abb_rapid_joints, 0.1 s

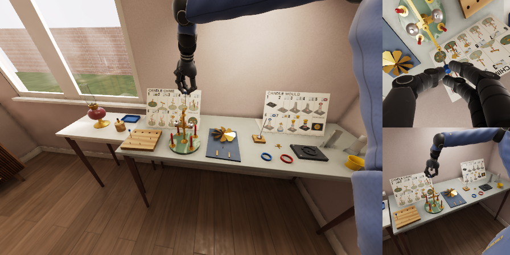R joints 134 23 -117 97 -70 19 120, 853 -76 1137, 35 0 -94, 70 67 26, 0, tips 0 -12 176, 15 13 178, -15 3 175. Torso joints 542. Base. Head -7 34. Camera 144 -15 1376, 82 -10 -57, -12 -99 0
MoveAbsJ [133.9,22.7,-116.6,96.6,-70.4,19.0,120.3], vmax, fine, tool0;
g_MoveTo 0.0;
Set_thumb [0.0,-12.3,176.3];
Set_index [15.2,13.2,178.2];
Set_middle [-15.2,3.0,175.3];
Set_torso [542.3];
Set_base [0.0,0.0,0.0];
Set_head [-7.1,34.4];

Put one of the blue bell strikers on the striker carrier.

MoveAbsJ [133.9,22.7,-116.7,98.0,-70.0,16.5,121.4], vmax, fine, tool0;
Set_thumb [0.0,-5.0,173.6];
Set_index [15.2,1.4,173.8];
Set_middle [-15.2,2.1,174.9];
